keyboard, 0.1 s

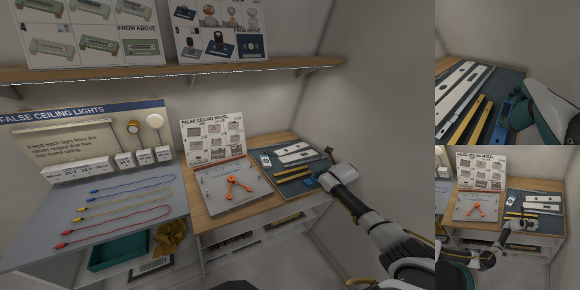R 559 575 541, -17 83 53, 95 0 30, 23, tips 15 20 125, 15 73 125, 6 44 74, -10 41 66, -21 39 60. Base. Camera 1469, 0 59 81, 100 -1 0

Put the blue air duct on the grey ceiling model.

> f3 z18 thumb 0 -12 0 index 0 11 0
